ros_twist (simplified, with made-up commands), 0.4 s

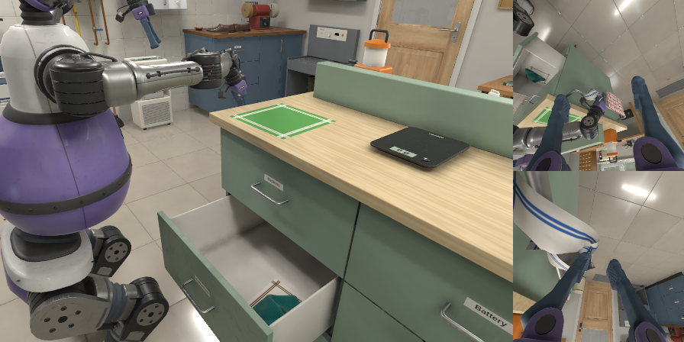R 688 50 825, 43 5 -90, -1 100 5, 30. L 423 239 1058, 30 -16 -94, 47 88 0, 100. Camera -92 -981 1222, 56 68 -47, 78 -63 3

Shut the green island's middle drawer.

right_twist: {linear: {x: -0.082, y: 0.021, z: 0.142}, angular: {x: 0.01, y: 0.04, z: 0.00}}
right_gripper: {position: 0.030}
left_twist: {linear: {x: 0.000, y: 0.000, z: 0.000}, angular: {x: 0.00, y: 0.00, z: 0.00}}
left_gripper: {position: 0.100}
